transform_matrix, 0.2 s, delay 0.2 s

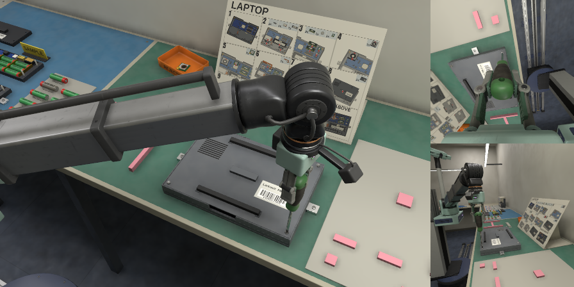R 389 -739 199, 0 0 -100, -97 23 0, 31. Base. Camera -59 -847 820, 58 35 -74, 46 -88 -6
matrix: -0.226 -0.974 0.001 0.389 -0.974 0.226 0.000 -0.739 -0.001 -0.001 -1.000 0.199; gripper: 0.031
base: 0.000 0.000 0.000

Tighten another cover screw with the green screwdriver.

matrix: -0.847 -0.532 0.000 0.387 -0.532 0.847 -0.002 -0.737 0.001 -0.002 -1.000 0.197; gripper: 0.022
